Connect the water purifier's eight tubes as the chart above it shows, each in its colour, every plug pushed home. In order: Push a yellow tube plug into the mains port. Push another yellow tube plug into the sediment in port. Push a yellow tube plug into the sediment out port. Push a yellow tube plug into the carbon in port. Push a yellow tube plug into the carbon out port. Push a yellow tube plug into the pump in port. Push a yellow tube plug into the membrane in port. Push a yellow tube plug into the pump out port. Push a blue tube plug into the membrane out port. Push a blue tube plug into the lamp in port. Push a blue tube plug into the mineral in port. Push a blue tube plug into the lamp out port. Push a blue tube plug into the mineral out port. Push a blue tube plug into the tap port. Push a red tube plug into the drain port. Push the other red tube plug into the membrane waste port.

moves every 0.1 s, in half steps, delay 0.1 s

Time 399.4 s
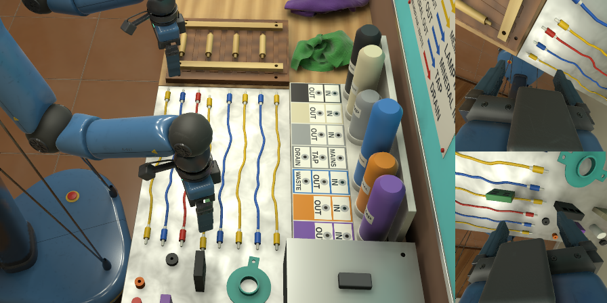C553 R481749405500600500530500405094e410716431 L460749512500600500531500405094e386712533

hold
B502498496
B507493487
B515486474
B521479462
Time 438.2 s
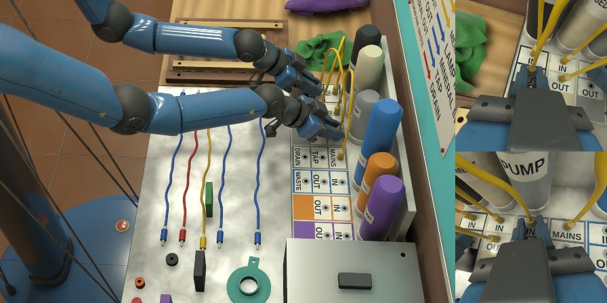C553 R562767468575564516521500402024e449700429 L553767504576564501502500400024e430716511

L500500500
R497500499 L497500499
R481488496498498501500 L479492502501502502500
R460476490495496503500 L461482502505504504500
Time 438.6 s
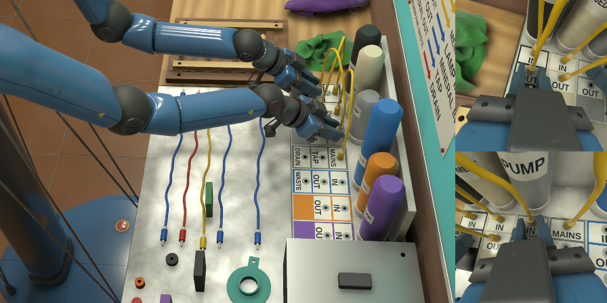C553 R561767468575565516521500402024e449701429 L553766504576564501502500400024e429716511

R448470479488488510500 L451478501516514513500
R446470469479478516500 L448478501525526524500
R445474457475474521500 L448480501529530529500
R444480448474472522500 L450484500530530531500
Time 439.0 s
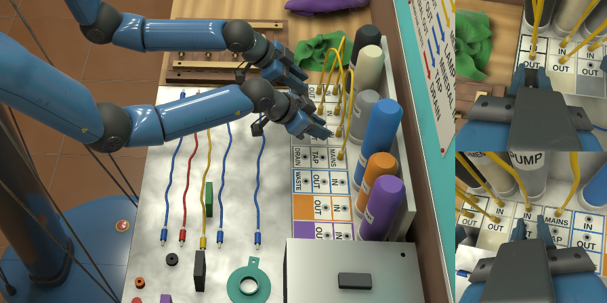C553 R551760464568571516530493405024e438709424 L543762504569572501490511401024e423718512

R441482439474472522500 L446488497531532530500
R436484432473472525500 L441488498533532531500
R431486424473472525500 L437488498533532531500
R426490420472472523500 L434488498533532531500
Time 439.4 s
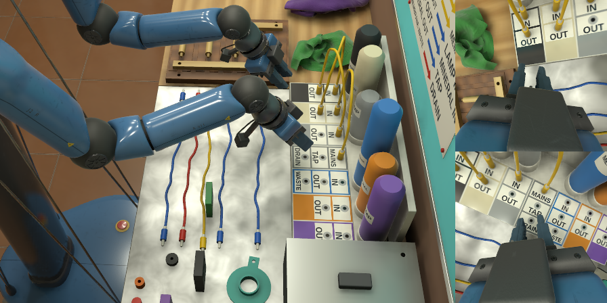C553 R537756451551585513552482416024e431713418 L530759504552585505463528411024e421718512

R422494417472472523500 L431492497531532532500
R421498416473472525500 L431496497530532531500
R418502415473474525500 L430500498531532530500
R415506417472474523500 L427502498533530531500
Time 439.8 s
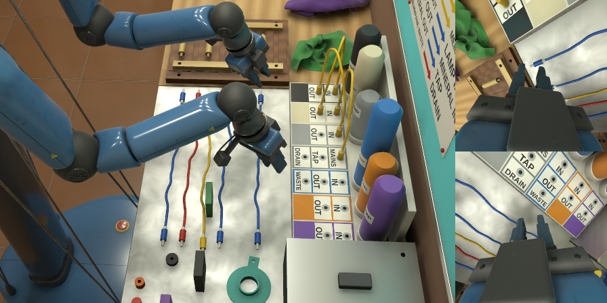C553 R520754433534594505572477434024e424716413 L515757503534593516436535432024e419719511

R414510420472472523500 L427504498533530531500
R415512425472472523500 L430506498533532531500
R418516430472472523500 L431510497531532532500
R422520436473472525500 L434514498530532531500
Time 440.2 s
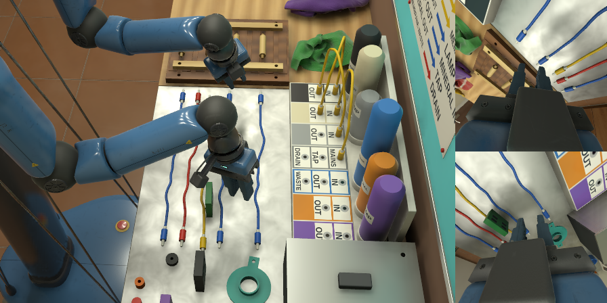C553 R501756416518598490587480456024e414719409 L499758503518593533414531459024e415719510

R430524445473474525500 L444516498531532530500
R442526455472474523500 L451520499531530530500
R456526466474474522500 L464522500528528527500
R471526478477476520500 L477520501524528522500
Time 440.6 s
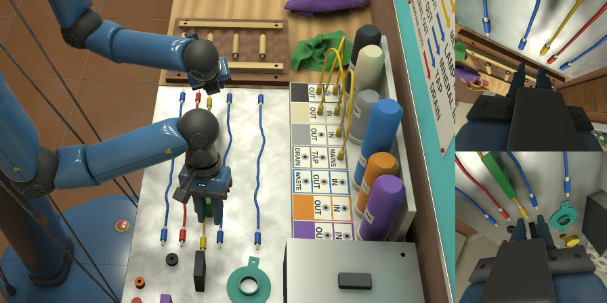C553 R485761403504596473597490479024e405720408 L486761502507585552402516487024e412720510

R485522488481482515500 L487516499518522517500
R494514494488488510500 L494512499512514511500
R499506498 L500506500506508506500
R500502500
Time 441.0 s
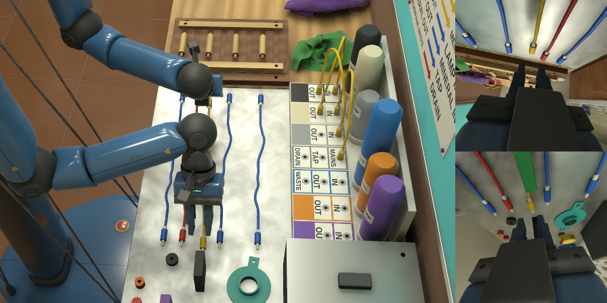C553 R481766400498592460600500494024e404720408 L483765502506578563400503506024e412720509

L500500500500500500500
hold
R500502500 L500502500
R503520501500498500500 L502518499500496500500
R504538502498496501500 L504536499501494502500
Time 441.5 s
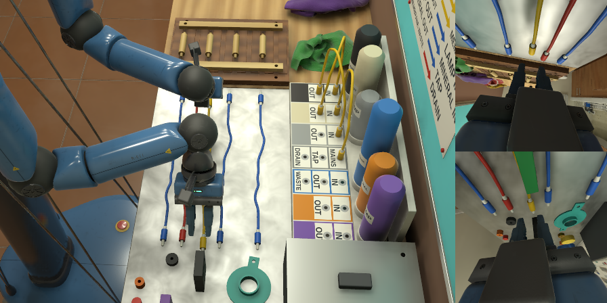C553 R481766400498591460600500494024e405720408 L483766502506577564400502507024e412720509

R504542502500494500500 L504540499501492502500
R506536501499494498500 L504536499499492503500
R502530499 L502530499
R500520500 L500520500500500500500
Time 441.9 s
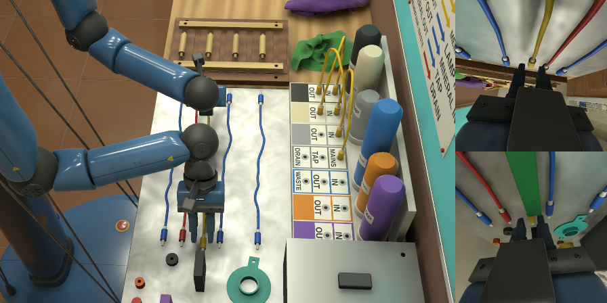C553 R482775400499591459600500498024e404720408 L484774502501577564400500501024e416719507

R498510501 L498510501
hold
hold
R500500500500500500476 L497502499500500500476
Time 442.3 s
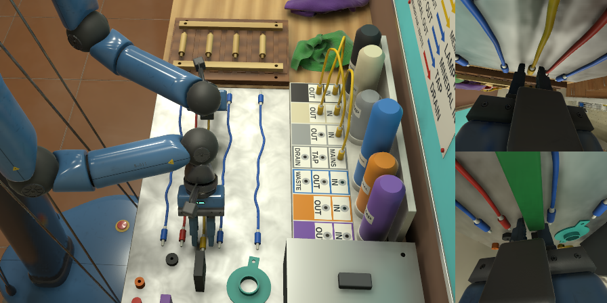C553 R482777400500591458600500498024e404720408 L484777502501577564400500501024e416719506

hold
hold
hold
R500500500
L503502501
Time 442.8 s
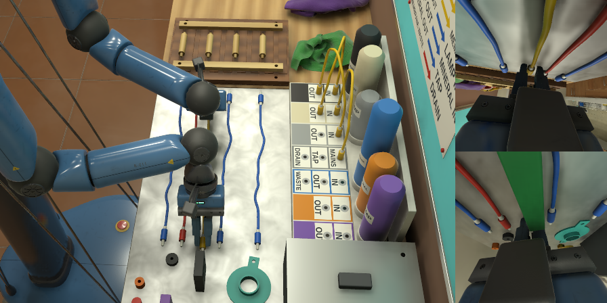C553 R482777400500591458600500499012e404720408 L483777502501576565400500501013e416719506

hold
hold
hold
R486478500 L500480500
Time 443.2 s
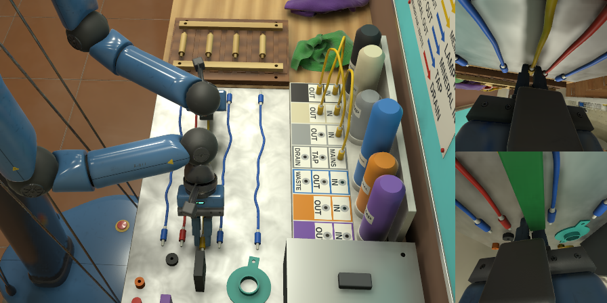C553 R482777400500591458600500498012e404720408 L483777502501576565400500501012e416719506

R472454501502502499500 L498456501499500498500
R473436503507506496500 L496434501491500489500
R482426505511512491500 L494426499482496480500
R494432506517522486500 L499432496474486474500
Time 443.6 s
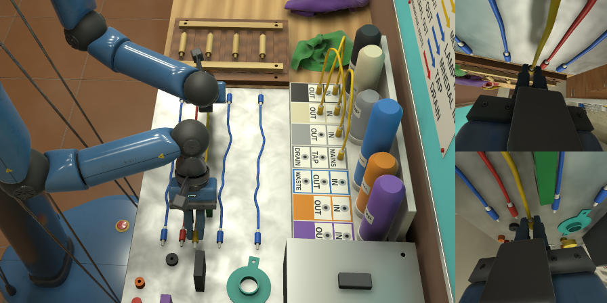C553 R478769401501592461600498496012e400720407 L483768502504579562400504501012e413719508

R510444508525530479500 L507444493467476471500
R527452511527532475500 L518452491465472475500
R538458514527532475500 L527458487464470478500
R551462519530532476500 L535464480466468481500
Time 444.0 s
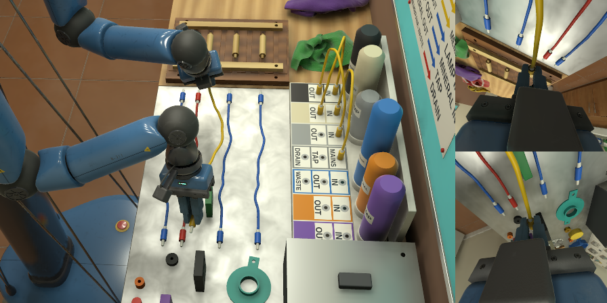C553 R479755403509597476596485475012e398720407 L484755501513589543404522483012e408720512

R561468524528532474500 L541470475467468483500
R572476529527534475500 L551476472465470480500
R582482534528534474500 L562482467464470474500
R590488539528532474500 L569492462464472471500
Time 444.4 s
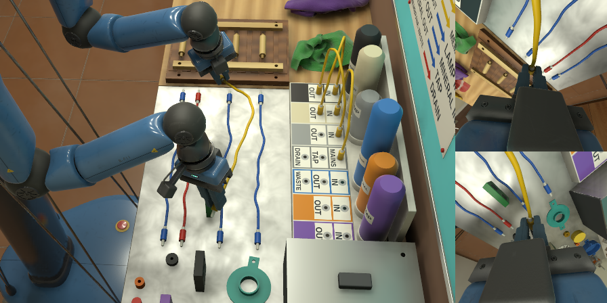C553 R493748408523597493582477448012e405720407 L494748495519596522416527454011e413720510

R596494545528532474500 L575498458464472471500
R602502550528532474500 L583504455465472473500
R607508550528532474500 L586510453465474473500
R608512551526530474500 L588516452465474473500
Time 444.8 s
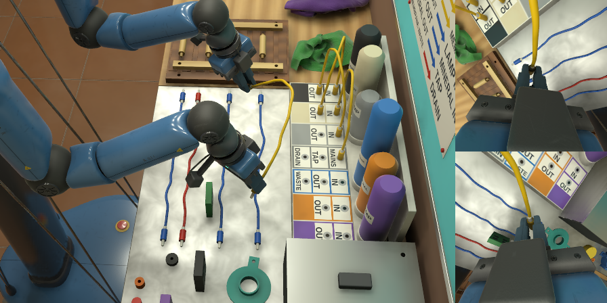C553 R514747418541591505561477424012e414718408 L511747486536593502435527429012e418719509

R606514552526530474500 L588520452467474471500
R606518548527532475500 L587522455466474470500
R602522543527532475500 L585524458466474470500
R590522534524528475500 L581524466468474473500
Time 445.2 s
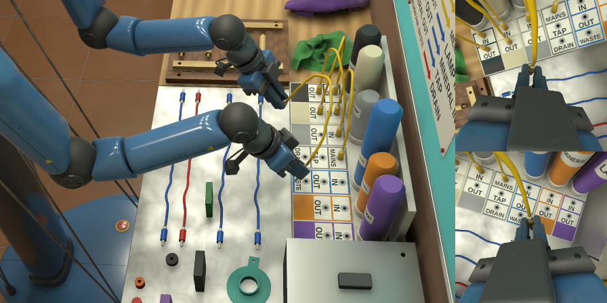C553 R538750429559580511536486408012e425716411 L531751476556582488456517412012e423718508

R574520526522526476500 L569522474470478476500
R554516513517520482500 L549516484478482481500
R533512507511514488500 L531512492486488485500
R514506503506508494500 L514506496493494493500
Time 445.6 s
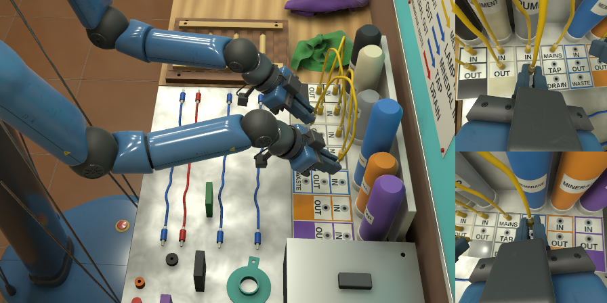C553 R556755434574567510515498401012e434712413 L546756470572568483475502403012e428716506

hold
hold
hold
R512512500502500484500 L509508499
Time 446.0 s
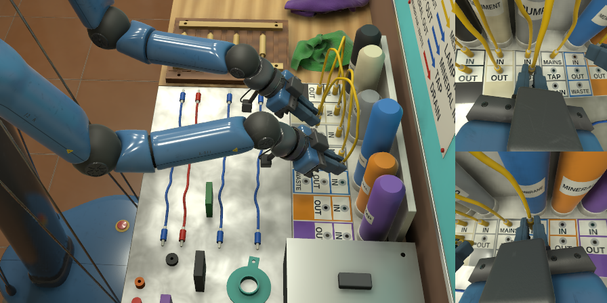C553 R557755434576565509512500401012e435712414 L548757469574565483478500403012e429716506

R521522498505500471500 L518516498
R515524497504498466500 L516516499
R505518497504498469500 L510514501
R499518498501500480500 L503516501
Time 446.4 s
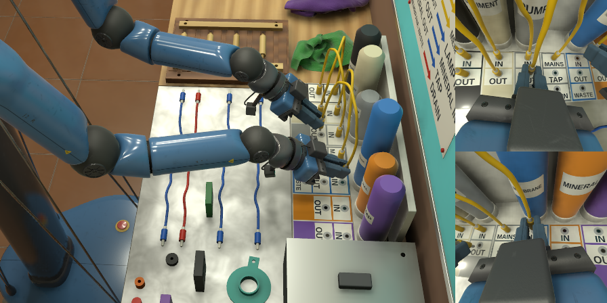C553 R561759434586550511512500401012e433712413 L551760469574565483477500403012e431715505

R498516501501500490500 L500516500
R499514503 L500514500
R498516501 L498514501
R500516500499500503500 L500514500501500502500
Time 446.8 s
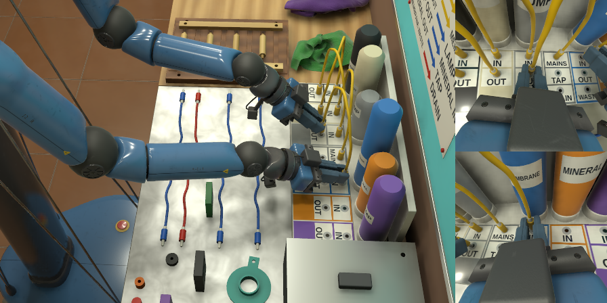C553 R561763434590541511512500401012e433712413 L551763469574565483477500403012e432715504

R499518498499500506500 L498518501
R499516498
L498514501501500504500
hold
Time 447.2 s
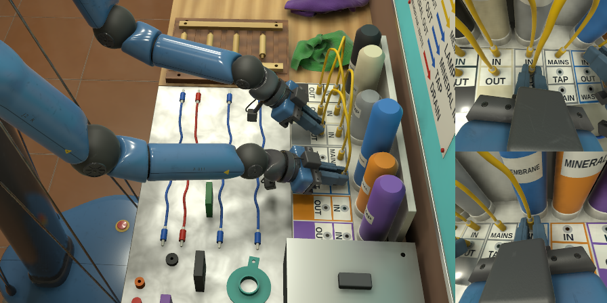C553 R561765434590542511513500401012e435712413 L551765469575564483477500403011e433715504

hold
hold
R499520498499500506500 L498518501501500504500
R499530498500500507500 L499528503502500506500
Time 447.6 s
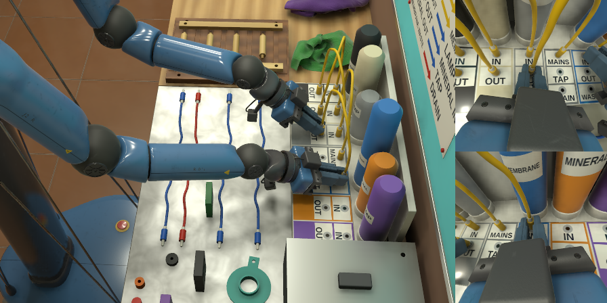C553 R561765434590542511513500401012e435712414 L551765469574565483477500403011e433715504

R499540498498500508500 L499538503503500508500
R498550497498500511500 L498546504502500511500
R498558497498502516500 L498554504502500513500
R501556497 L498558504503500515500
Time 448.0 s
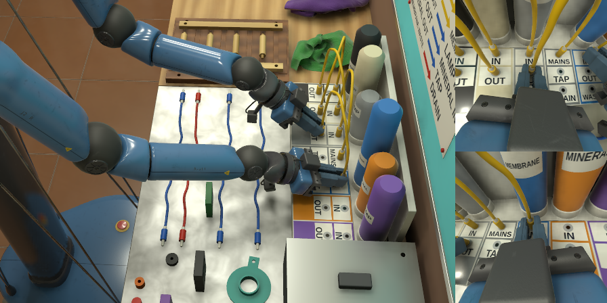C553 R561766434590541512513500401012e437710414 L551766469575564483477500403011e434714504

R498558497
R498552497 L495548503504500514500
R499526498498500508500 L497524502503500508500
R500500500500500500500 L498500501501500502500
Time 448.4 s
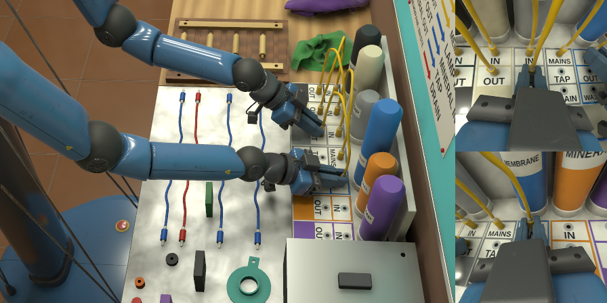C553 R561766434590541511513500401012e438710414 L551767469575564482477500403012e435714504

R500492500 L498494501500500500500
R500492500500500500500
hold
hold
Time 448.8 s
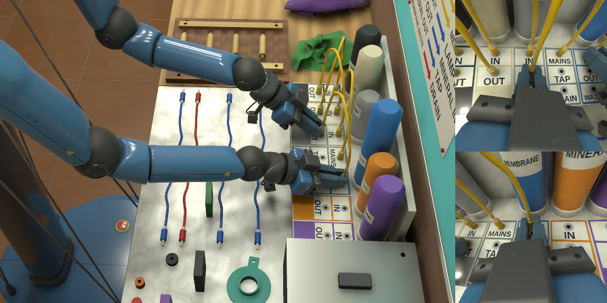C553 R561766434590542512513500401012e434712413 L551767469575564482477500403012e433715505

R500496500500500500507 L498496501500500500507
R500498500500500500512 L498498501500500500512
L498500501
R500500500
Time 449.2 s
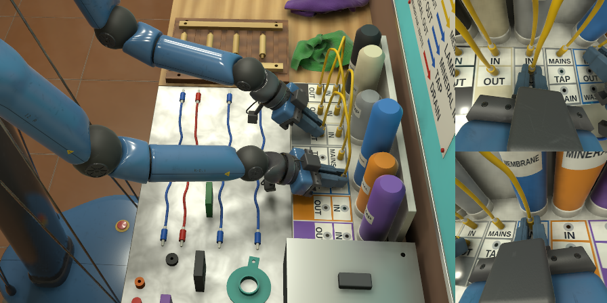C553 R561766434590542512513500401012e435712414 L552767469575564482477500403018e433715504

R497504499
R494502499 L496500501501500502500
R476492496497500502500 L478492503502500503500
R458482494492496505500 L459482507506504506500
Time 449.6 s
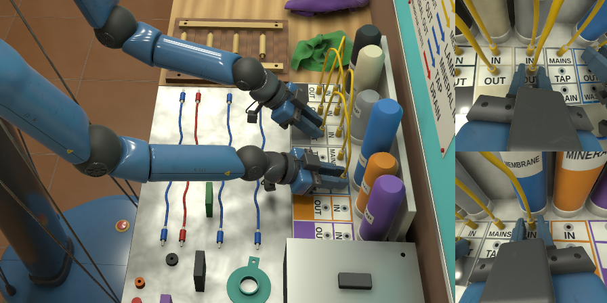C553 R561766434590542512513500401024e435712413 L551767470574565482477500403024e433715505

R450480490482488517500 L451478513517514511500
R450478485473482525500 L453478519526522518500
R452480481468476531500 L457482526531526525500
R453486476464476533500 L462484530534526526500
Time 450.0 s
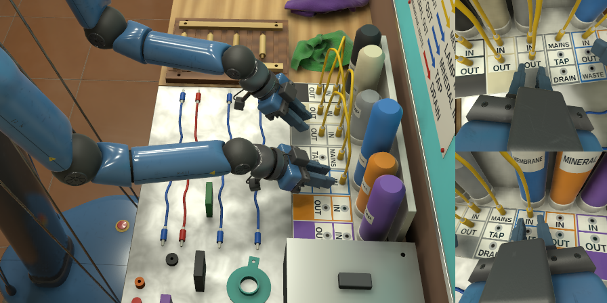C553 R550762432584553512521489403024e424716411 L541762472567573484467509406024e427717507

R455488472463476534500 L464486533534526526500
R455490467464476536500 L464488536534528526500
R454488463463476534500 L466488539534528526500
R453490461463476534500 L468490542534526526500
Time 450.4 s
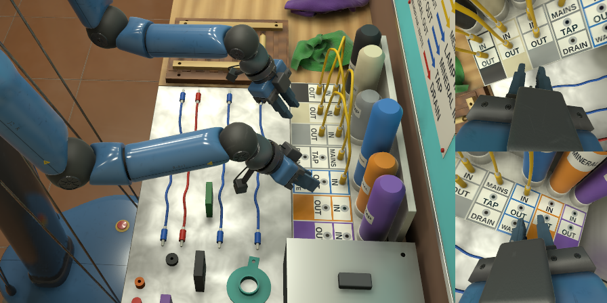C553 R540759426565576509544472415024e423716410 L533759480549587492446523419024e428717507

R455494460463478534500 L468494542535526527500
R456496459464478533500 L473496542535526527500
R456500459463476534500 L474498541534528526500
R456502459463476534500 L474502541535528525500
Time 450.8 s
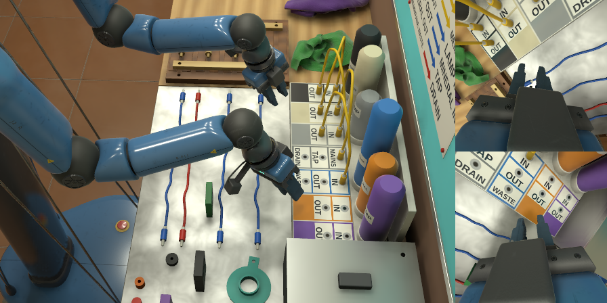C553 R529757418543590496566465434024e426716410 L526757489530595508426529440024e432715506

R457504464463478534500 L476504540535526525500
R458506465463478534500 L476504537534526526500
R462510468463478534500 L479510533534526526500
R464514471463476534500 L482512531534526526500
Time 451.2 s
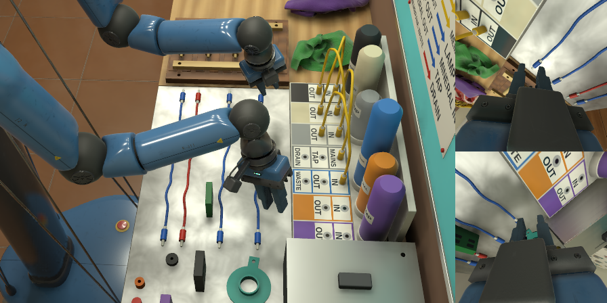C553 R520758410522594475585469457024e429714412 L520758498516595528410525465024e436714504

R469516475464476533500 L486516526534526526500
R474518479464478533500 L488520522533526524500
R481520486466478532500 L491520515531524522500
R487518492470480527500 L495518511528522520500
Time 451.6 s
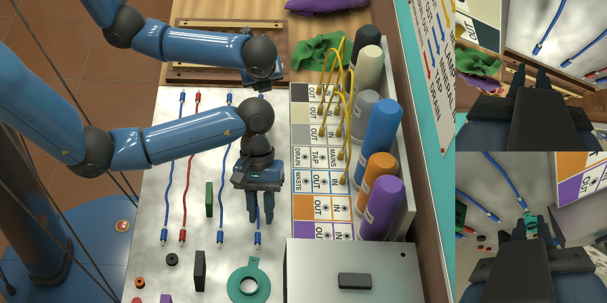C553 R513762404504588452597485481024e432713414 L517762504506586550401513489024e438712502

R492516496477486520500 L496516505520518516500
R497512499485490514500 L498512501514512510500
R500506500493494507500 L500506500508506504500
R500500500497498502500
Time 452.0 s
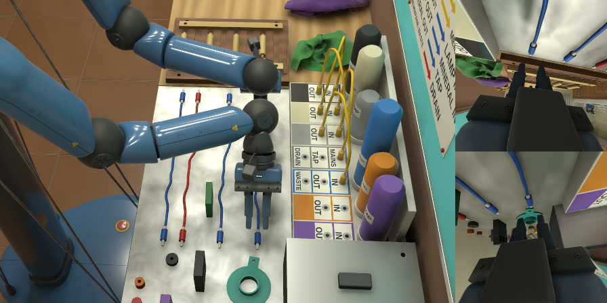C553 R511765403497578437600499495024e436711418 L516765505503577563400501504024e441711499

L500498500500500500500
hold
hold
hold
R502520499 L502520499
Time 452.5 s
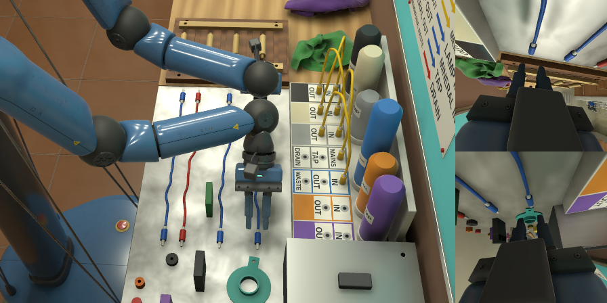C553 R511765403497576436600500496024e437710418 L516766505503577564400500505024e441711498

R503538501 L503538498
R503542501 L503542498
R503538501 L502536499
R501528502502500499500 L500530500
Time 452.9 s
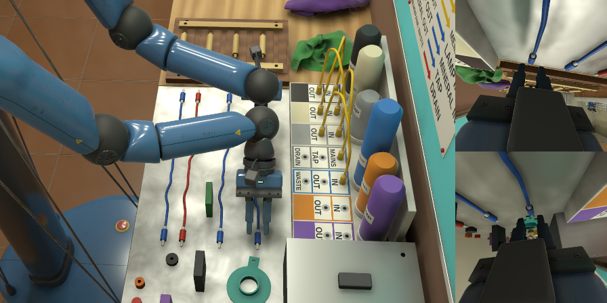C553 R511772403497576436600500495024e439709419 L517772505503577564400500505024e443710497

R498518501 L500520500
R498510501 L497510499
L497502499
hold
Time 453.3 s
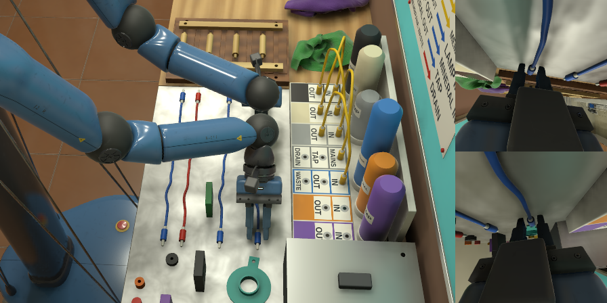C553 R512777403497577436600500495024e440709419 L517777505503577564400500505024e445709497

R500500500500500500476 L497502499500500500476
hold
hold
hold
